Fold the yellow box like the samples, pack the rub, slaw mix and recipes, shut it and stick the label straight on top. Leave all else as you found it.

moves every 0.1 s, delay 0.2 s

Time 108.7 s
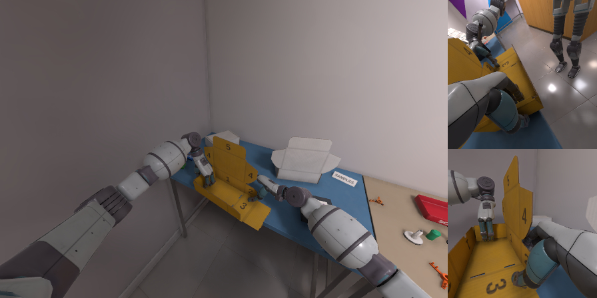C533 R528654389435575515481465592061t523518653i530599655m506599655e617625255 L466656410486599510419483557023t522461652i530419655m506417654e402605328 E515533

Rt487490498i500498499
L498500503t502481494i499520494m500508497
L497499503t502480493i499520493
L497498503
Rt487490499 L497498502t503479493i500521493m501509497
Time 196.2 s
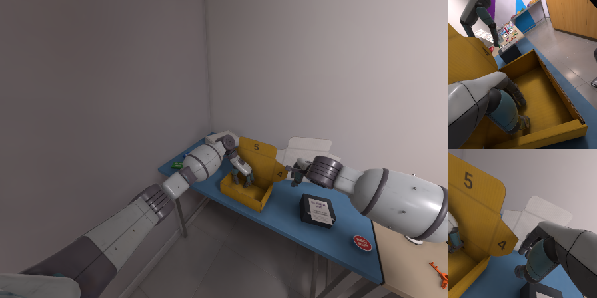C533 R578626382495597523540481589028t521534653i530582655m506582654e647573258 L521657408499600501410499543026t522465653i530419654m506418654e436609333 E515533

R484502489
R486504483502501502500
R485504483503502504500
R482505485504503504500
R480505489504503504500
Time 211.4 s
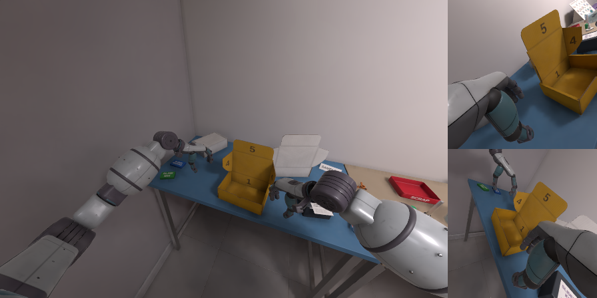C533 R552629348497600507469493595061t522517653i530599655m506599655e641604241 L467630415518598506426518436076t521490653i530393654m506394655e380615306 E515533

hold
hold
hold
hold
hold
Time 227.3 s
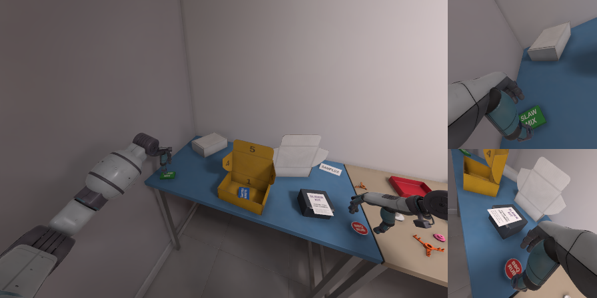C533 R640644342500600500468500595071t522512653i530604655m506604655e656588205 L412643429501600499511499401068t521486654i530398655m506398655e371614299 E515533

hold
hold
hold
L501500501
R500499500 L501500501
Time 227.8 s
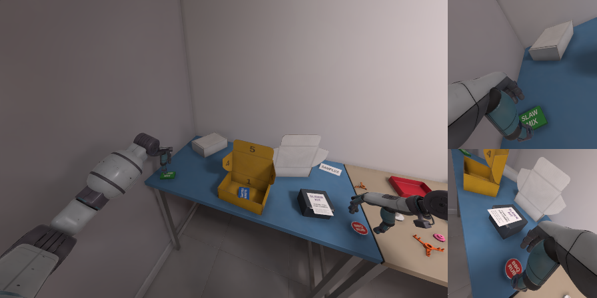C533 R640644342500600500468500595071t522512653i530604655m506604655e656588205 L411643429500600500511500401068t521486654i530398655m506398655e371614299 E515533

hold
hold
hold
R500515499
R500529498
R499535498
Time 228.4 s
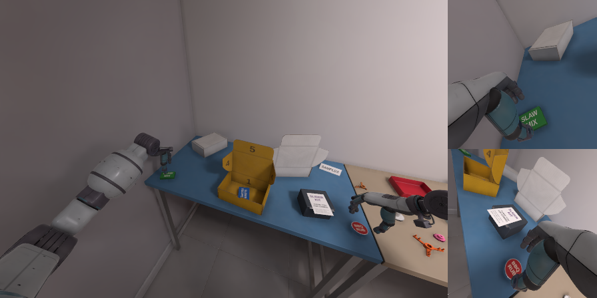C533 R640643342500600500468500595071t522512653i530604655m506604655e656588205 L412643430500600500511500401068t521486654i530398655m506398655e372614299 E515533

R500528500
R500520500
R500515499
R500507500
hold
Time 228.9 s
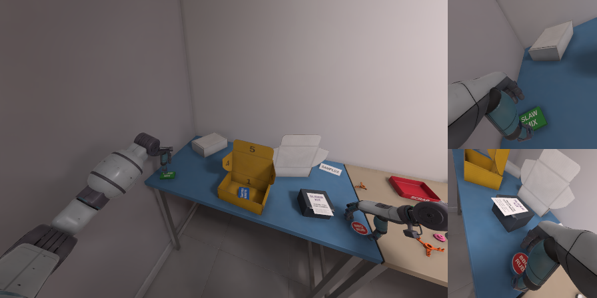C533 R640657342500600500468500595071t522512653i530604655m506604655e653593205 L412643430500600500511500401068t521486654i530398655m506398655e371614299 E515533

hold
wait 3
R500499499
hold
hold
hold
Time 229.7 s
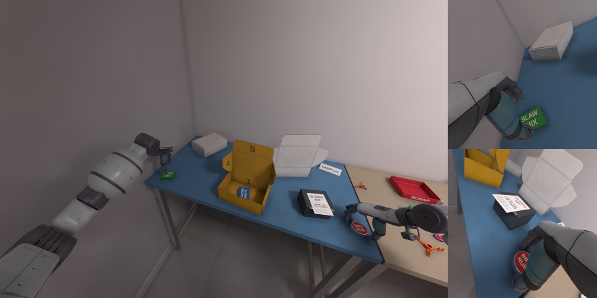C533 R640658342500600500468500595071t522512653i530604655m506604655e653594205 L412643430500600500511500401068t521486654i530398655m506398655e372614299 E515533

Rt500502500i500498500m500498500
Rt500505500i500495500m500495500
Rt500505500m500495500
Rt500505500i500495500m500495500
Rt500504500i500495500m500495500
Rt500504500i500495500m500495500
Rt500504500i500495500m500495500
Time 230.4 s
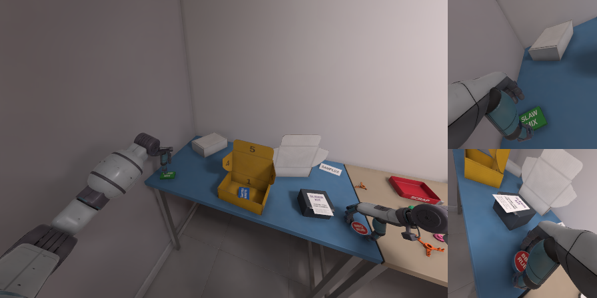C533 R640658341500600500468500595061t522517653i530598655m506599655e653594205 L412643430500600500511500401068t521486654i530398655m506398655e372614299 E515533

Rt499504500i500494500m500495500
Rt499499500i500494500m500500499
Rt500501500i500499500m500499500
Rt501506499i500498499m500498499
Rt501511499i500496499m500497500
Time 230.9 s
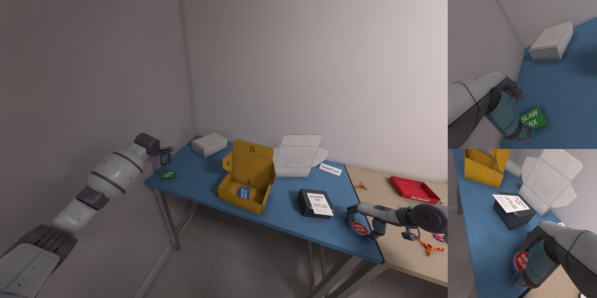C533 R640658341500600500468500595052t521519653i530591655m506593655e653594205 L412643430500600500511500401068t521486654i530398655m506398655e372614299 E515533

Rt501511499i500495499m500497499
Ri500494499m500496499
Rm500495499
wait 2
R498483501
R495465501500499500500
R486450503500498500500
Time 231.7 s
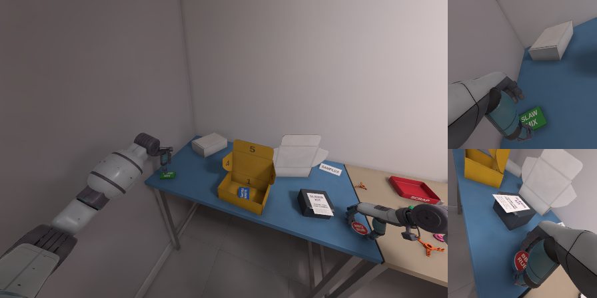C533 R640658341500600500468500595050t522521653i530591655m505593654e653594205 L412643430500600500511500401068t521486654i530398655m506398655e372614299 E515533

R476452503499496500500
R466454506500495500500
R461459508500495500500
R454468509500494501500
R449477510499493501500
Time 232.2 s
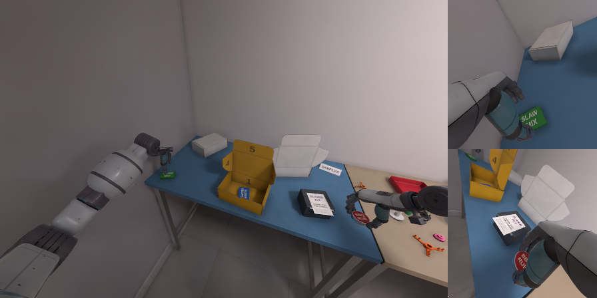C533 R632637343501600500464500593050t522521653i530591655m505593654e655589208 L412643430500600500511500401068t521486654i530398655m506398655e372614299 E515533

R445488510499492501500
R442495510500492500500
R442499510500492500500
R442499511500492501500e487515531
R442499511500492501500
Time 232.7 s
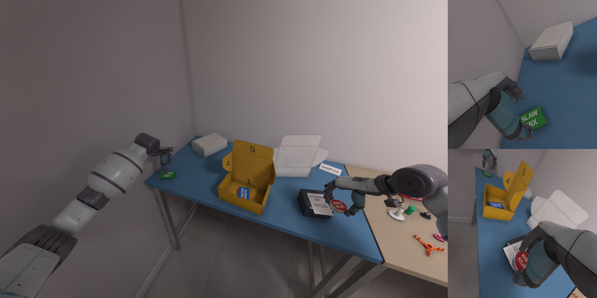C533 R606627348500600500453500588050t522521653i530591655m505593654e652594220 L412643430500600500511500401068t521486654i530398655m506398655e372614299 E515533

R442500511500492500500
R442501510500491500500
R442502510500491501500
R442503510500492501500
R443505510500493501500
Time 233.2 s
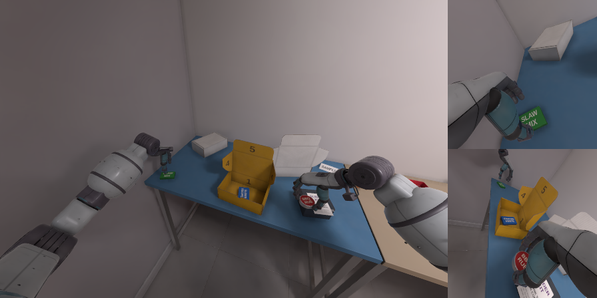C533 R577627353500600500441501581050t522521653i530591655m505593654e644602237 L412643430500600500511500401068t521486654i530398655m506398655e371614299 E515533

R445508513501493500500
R448511516501493500500
R454511524
R461507531500498500500
R466504536
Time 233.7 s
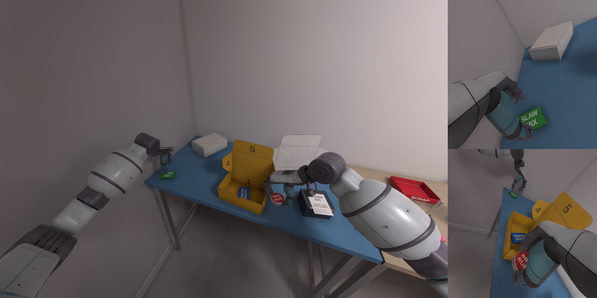C533 R549630359500600500431500572050t522521653i530591655m505593654e631610254 L412643430500600500511500401068t521486654i530398655m506398655e372614299 E515533

R469503537
R470503538
R471503538
R473507536
R476514531
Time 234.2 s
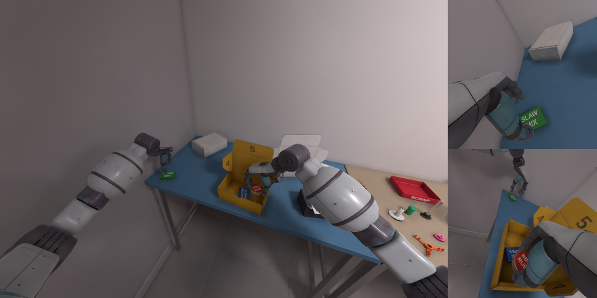C533 R532633376500600499430501571050t522521653i530591655m505593654e615612273 L412643429500600500511500401068t521486654i530398655m506398655e372614299 E515533

R485526520
R494533509
R500537502
R501535500
R501527499
